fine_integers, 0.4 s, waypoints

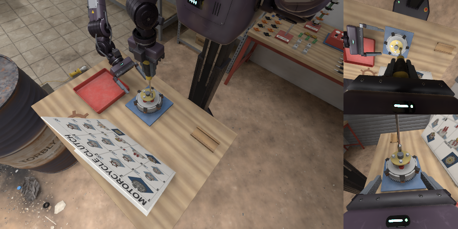R 337 -178 936, 0 84 -54, 100 -1 0, 110. L 338 -68 1106, 1 0 -100, -13 99 0, 29. Base. Camera 611 255 1539, -38 -28 -88, -65 76 4
33680,-17794,93587,-16231,-16102,-8845,11000,33843,-6788,110595,-2039,31256,-13,2917,0,0,0

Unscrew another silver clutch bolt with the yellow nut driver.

33688,-17784,93601,-16231,-16097,-8842,11000,34010,-6976,110623,-15317,27359,83,22,4,6,-3
